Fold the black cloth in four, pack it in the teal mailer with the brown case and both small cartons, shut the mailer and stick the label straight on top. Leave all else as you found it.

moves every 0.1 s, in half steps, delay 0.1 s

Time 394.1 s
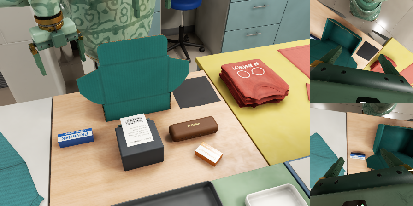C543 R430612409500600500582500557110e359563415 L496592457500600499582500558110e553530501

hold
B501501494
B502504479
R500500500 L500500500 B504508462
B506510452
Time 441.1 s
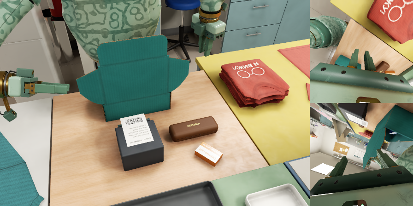C543 R439613384596524516473557578089e353612438 L541627449500600500558500419018e592583500

R526500502500494500500 L514500522502494500500 B502500485
R522498504500496500500 L512498520500494500500 B502500487
R518500502500496500500 L510498516 B501500490
R514498502 L506500514500498500500 B501500492
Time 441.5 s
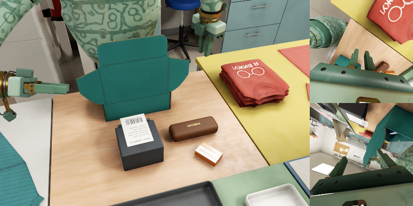C543 R439613384596524516473557578089e354612439 L541627449500600500558500419018e592579500

R510498502 L504500510 B501500494
R506500500 L502500504500498500500
hold
R500498502 L500498502
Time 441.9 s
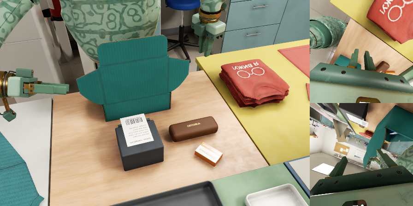C543 R439613384596524515473557578089e354612439 L541627449500600500558500419018e592578499

hold
hold
L490500488500504500540
L478500470500508500540
L465500443500516500540
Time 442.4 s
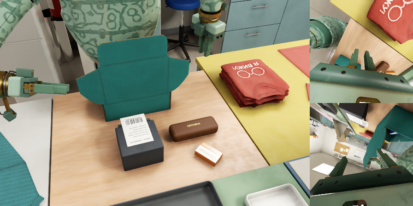C543 R439613384596524515473557578089e354612439 L540627447500600500557500418039e592581495

L461500417500520500534
L480500398500520500500
L508500388498516500500
L524504384498514500500
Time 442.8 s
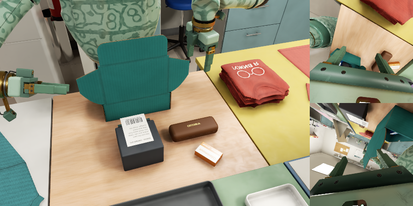C543 R439613384596524515473557578089e354612439 L534627428500600501545501411088e585588475

L526510384498514500500
L518528388498516500500
L512548394496518500500
L507568414496516500500e443562455
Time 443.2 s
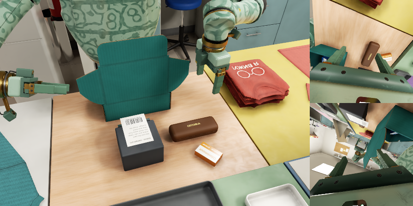C543 R439613384596524515473557578089e354612439 L539630406500600502536502407088e578592464

L503578436496514498500
L501568464
L502548486
L502524498
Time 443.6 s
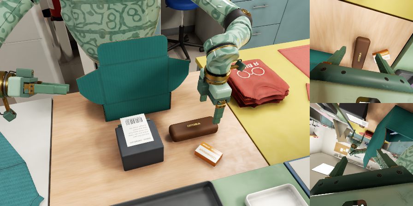C543 R439613384596524515473557578089e354612439 L539645392500600501527501404088e567604457

L502508502
hold
L500500502500500500500
L500502502
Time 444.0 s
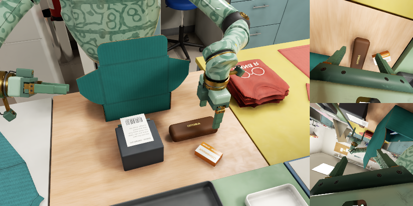C543 R439613384596524515473557578089e354612439 L539648392500600500527500404088e567605458

L500514500
L498528500
L498544500
L498552498
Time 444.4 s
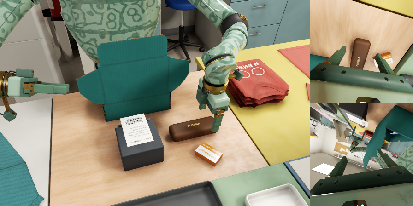C543 R439613384596524515473557578089e354612439 L539653391500600500527500404088e566608458

L498548498
L498536500
L500518500
hold
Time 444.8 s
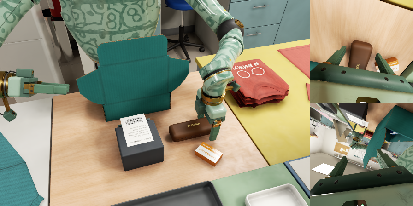C543 R439613384596524515473557578089e354612439 L539661391500600500527500404088e564612459

hold
L500498502500500500460
L500500502500500500460
L500500502500500500461
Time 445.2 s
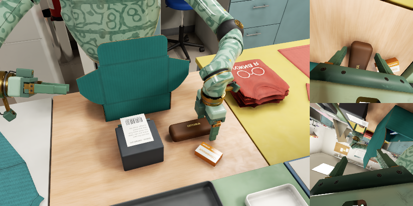C543 R439613384596524515473557578089e354612439 L539662391500600500527500404055e564612459

hold
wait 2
L500480500
L500458500
L500424500
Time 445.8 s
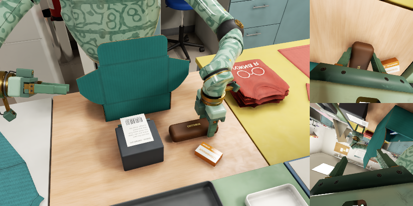C543 R439613384596524515473557578089e354612439 L539659391500600500527500404055e565610458

L504396502
L522386512
L544398523500500500500
L575428539e551462541
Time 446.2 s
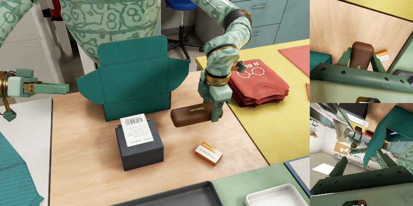C543 R439613384596524515473557578089e354612439 L542638393501600500527499404055e572598459

L593462555498500502500
L587484579
L567490597498500500500
L530494614498500498500
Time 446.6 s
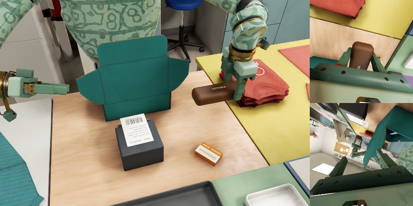C543 R439613384596524515473557578089e354612439 L560631406500600498527498404055e584593477

L496496620498500498500
L476498622498500500500
L466498621498500502500
L448498607498500500500
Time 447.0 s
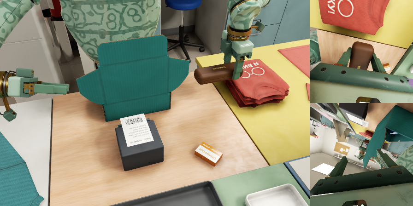C543 R439613384596524515473557578089e354612439 L559631431502600494527494404055e592581500

L427498583498500500500
L405500537496500500500
L388502496496502500500
L380502468496502500500
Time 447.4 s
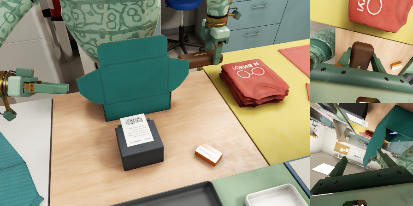C543 R439613384596524515473557578089e354612439 L542631444503600491527490404055e591586495

L379498458496502498500
L379496456494502498500
L381498458494500498500
L383500458494500500500
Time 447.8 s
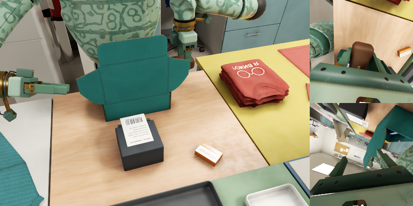C543 R439613384596524515473557578089e354612439 L516631435504599488526487404055e576596464

L385500458494500500500e402506395
L397508464494500502500
L418518471494500502500
L452530483
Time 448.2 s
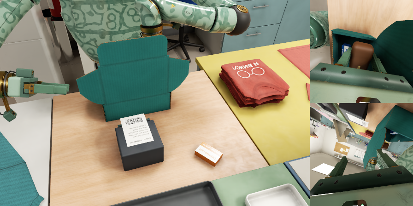C543 R439613384596524515473557578089e354612439 L493632427505599484525483405055e557597445

L480534494
L496524500
L500508502
hold
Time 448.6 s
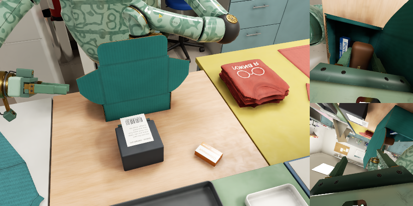C543 R439613384596524515473557578089e354612439 L488637425505598483525483405055e555602446

hold
L504518500e498526512
L506540498
L506564494
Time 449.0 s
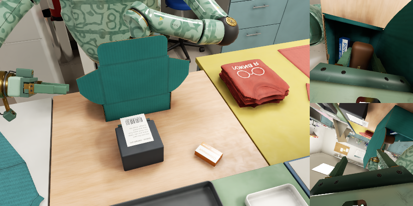C543 R439613384596524515473557578089e354612439 L489642425505599484526483405055e555607448

L504574492
L496564494
L490544496e482546524
L486532498
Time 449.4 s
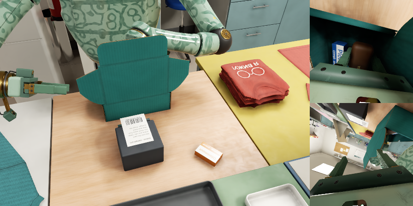C543 R439613384596524515473557578089e354612439 L488655423505599484526483405055e552619455

L488524498500500500510
L492512498500500500509
L498504500
hold
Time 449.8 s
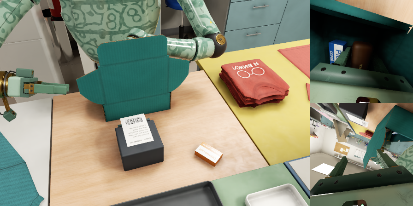C543 R439613384596524515473557578089e354612439 L487659422505599484526483405064e550622456

hold
hold
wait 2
L498480504
L498456508
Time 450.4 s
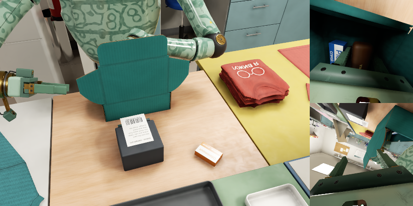C543 R439613384596524515473557578089e354612439 L487657423505599484526483405064e550621455

L500422520
L508402532500498500500
L531412536500486500500e540412475
L557436537502470502513e556430507
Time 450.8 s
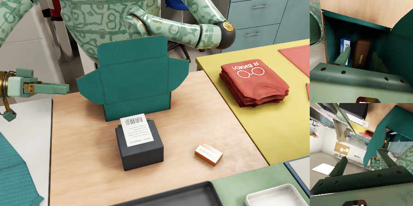C543 R439613384596524515474557578089e354612439 L489640428505598483530482406064e556604447

L585466533502452504500e579452541
L606488526504438506500e593468573
L616498524504432506500e597474595
L618500526502430506500e592470609
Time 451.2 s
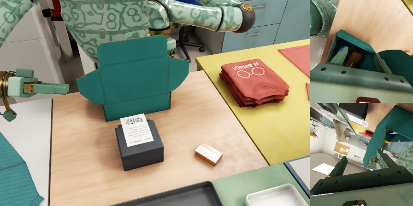C543 R439613384596524515473557578089e354612439 L510636434507599487566486426077e574596461

L618500526502428506500e580466617
L618498524502428506500
L616498522502430504500
L610500516502432504500
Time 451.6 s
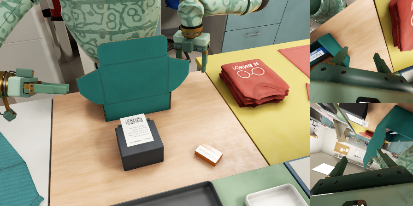C543 R439613384596524515473557578089e354612439 L533636439507599491593490464077e587590481

L594500493502432506500
L576498467502430506500
L555500435502430504500
L537500409500432504500
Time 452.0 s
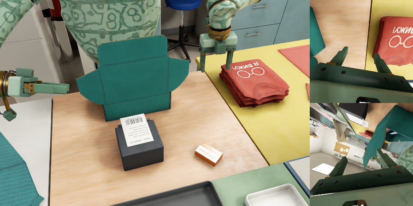C543 R439613384596524515473557578089e354612439 L553636432505600497598496521077e591583494

L520502392500436504500
L506504382500442504500
L486506378500454502500
L468510376500468500500
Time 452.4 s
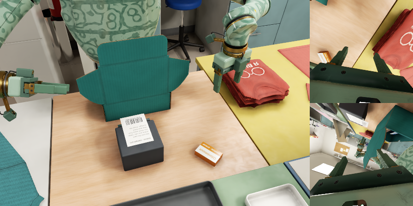C543 R439613384596524515473557578089e354612439 L556636411502600500582499557077e587588480

L454512377498478500500
L446512379498484500500
L444512381496486500500
L446516383496486498500
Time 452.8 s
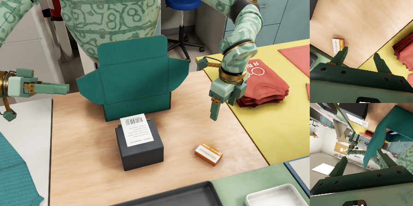C543 R439613384596524515473557578089e354612439 L545640382500600501570499572077e566592451

L455536401496488498500
L465556427496492498500
L479558458496496500500
L490546484
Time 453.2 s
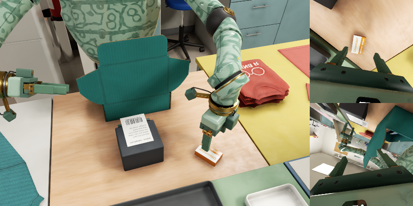C543 R439613384596524515473557578089e354612439 L538650366499600501564499577077e546594438

L496526498
L498508500498502498500
L498500500
hold
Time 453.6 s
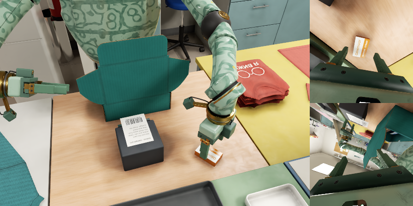C543 R439613384596524515473557578089e354612439 L538654366500600500564500577077e545595438

L500502500
L500516502
L498534502
L496542502
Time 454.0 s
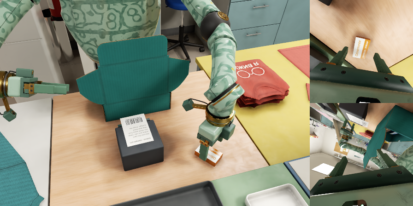C543 R439613384596524515473557578089e354612439 L538658366500600500564500577077e544597438

L498540502500498500500
L498524502
hold
hold
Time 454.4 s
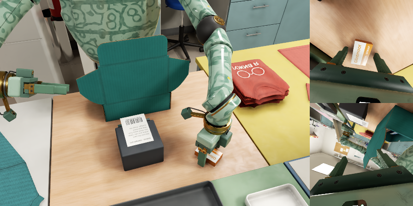C543 R439613384596524515473557578089e354612439 L537663366500600500564500577077e542599437

L500498502500500500460
L500498502500500500460
L500498500500500500461
hold
hold
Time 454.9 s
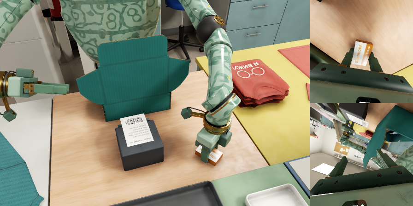C543 R439613384596524515473557578089e354612439 L537663366500600500564500577043e542599437

L500500502
hold
hold
L500482502
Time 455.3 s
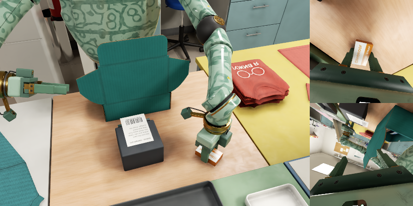C543 R439613384596524515473557578089e354612439 L537663366500600500564500577043e542599437

L500458502
L500424500
L502400506500502500500
L512392528500506500500
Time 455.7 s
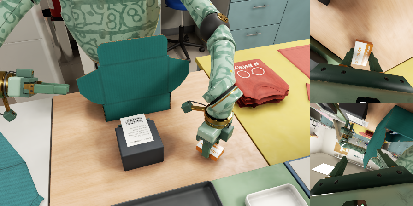C543 R439613384596524515473557578089e354612439 L537652366500600500564500577043e547594438

L523400552500508500500
L535430579500512500500
L546462601502516500500
L548486613502518500500
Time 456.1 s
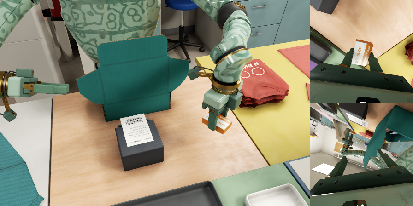C543 R439613384596524515473557578089e354612439 L542635376501600498568501573043e561591446

L544494617502520500500
L530498622502518500500
L514498624502516500500
L494498624500516500500
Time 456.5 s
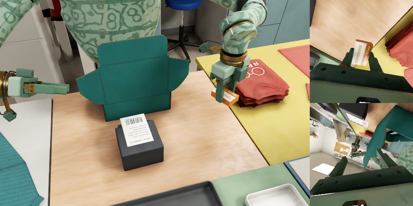C543 R439613384596524515473557578089e354612439 L551632404502600496579501562043e583589472

L480500622500516502500
L472500622502514500500
L466500621502512500500
L452500611502514500500
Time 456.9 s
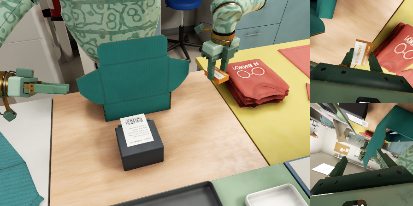C543 R439613384596524515473557578089e354612439 L547632429503600494585501553043e591583491

L433500591502516500500
L409500545502516500500
L390500502500514500500
L384500474500514500500
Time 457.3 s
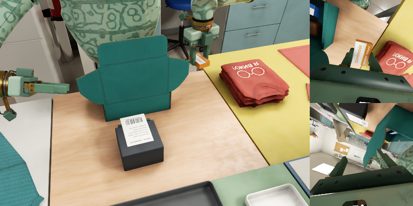C543 R439613384596524515473557578089e354612439 L530632444503600494590500543043e588587483

L381500462498512500500
L381500458498512500500
L383498458498512500500e404514383
L383498458498512500500e398512400
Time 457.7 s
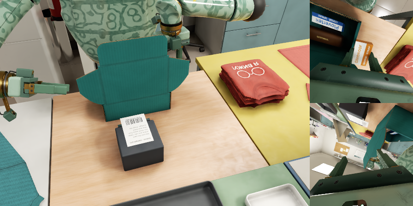C543 R439613384596524515473557578089e354612439 L505633435503600493594499535043e570591454

L385502460498510500500e397508416
L399510464496510500500e407514437
L420520471496508502500e425524461
L452530483e456534487
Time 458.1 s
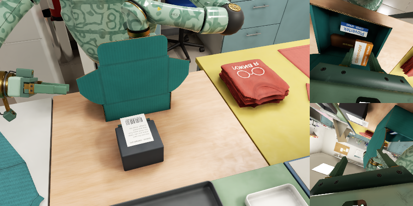C543 R439613384596524515473557578089e354612439 L482634427504600492596499527043e550594439

L482534494500502502500
L496524500
hold
hold
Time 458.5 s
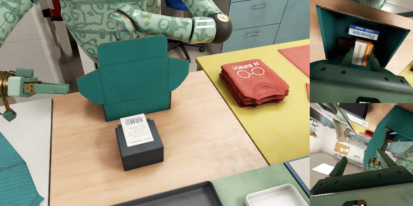C543 R439613384596524515473557578089e354612439 L478640425503600492597500526043e547599440

hold
L504514494
L504528488
L504540486
